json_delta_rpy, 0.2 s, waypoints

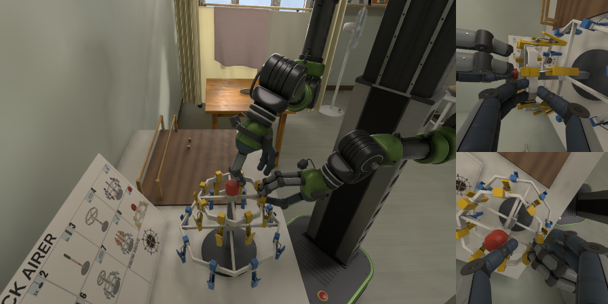R 519 -49 263, -6 0 -100, -100 2 6, 52, tips 0 -31 145, 12 38 146, -12 38 146. L 508 -9 221, 78 -57 -25, -20 15 -97, 9, tips 0 15 144, 12 -12 146, -12 -12 146. Base. Camera 869 262 662, -53 -61 -58, -77 64 3

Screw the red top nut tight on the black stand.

{"right": {"position": {"x": 14.3, "y": 12.7, "z": -0.6}, "rotation": {"roll": 0.1, "pitch": 0.0, "yaw": 0.2}, "grip": 0.45, "thumb": {"thumb_x": 0.0, "thumb_y": -5.6, "thumb_z": 0.9}, "index": {"index_x": 0.0, "index_y": 0.7, "index_z": 0.6}, "middle": {"middle_x": 0.0, "middle_y": -0.4, "middle_z": 0.2}}, "left": {"position": {"x": -0.4, "y": 0.9, "z": -0.9}, "rotation": {"roll": 0.5, "pitch": 0.9, "yaw": 0.4}, "grip": 0.00, "thumb": {"thumb_x": 0.0, "thumb_y": -19.6, "thumb_z": -9.0}, "index": {"index_x": 0.0, "index_y": 17.8, "index_z": -8.4}, "middle": {"middle_x": 0.0, "middle_y": 15.5, "middle_z": -6.4}}, "base": {"forward": 0.4, "left": 0.4, "turn_left": 0.0}}
